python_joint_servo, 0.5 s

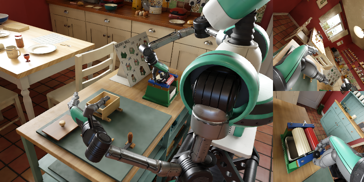R joints 96 47 -112 98 93 -107 -172, 397 -278 150, 0 -2 -100, -72 -69 1, 28, tips 15 23 125, 24 64 126, 6 68 126, -10 40 66, -22 39 60. L joints -2 0 42 125 86 -77 39, 410 280 322, 31 -95 8, -95 -30 12, 96, tips 15 12 123, 21 -106 124, 4 -106 125, -13 -107 122, -28 -104 102. Torso joints 317. Base. Camera -33 735 738, 42 -74 -52, -85 -52 5
right.servo_j([1.674, 0.812, -1.959, 1.716, 1.625, -1.867, -3.003])
right.gripper.move(0.028)
right.move_thumb(0.015, 0.023, 0.125)
right.move_index(0.024, 0.064, 0.126)
right.move_middle(0.006, 0.068, 0.126)
right.move_ring(-0.010, 0.040, 0.066)
right.move_little(-0.022, 0.039, 0.060)
left.servo_j([-0.043, -0.005, 0.726, 2.174, 1.496, -1.341, 0.681])
left.gripper.move(0.096)
left.move_thumb(0.015, 0.012, 0.123)
left.move_index(0.021, -0.106, 0.124)
left.move_middle(0.004, -0.106, 0.125)
left.move_ring(-0.013, -0.107, 0.122)
left.move_little(-0.028, -0.104, 0.102)
torso.move(0.317)
base.move(0.000, 0.000, 0.000)

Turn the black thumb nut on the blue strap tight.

right.servo_j([1.646, 0.832, -1.918, 1.595, 1.816, -1.836, -2.732])
right.gripper.move(0.022)
right.move_thumb(0.015, 0.022, 0.125)
right.move_index(0.024, 0.062, 0.126)
right.move_middle(0.006, 0.057, 0.125)
left.servo_j([-0.041, -0.004, 0.725, 2.177, 1.494, -1.341, 0.686])
torso.move(0.316)
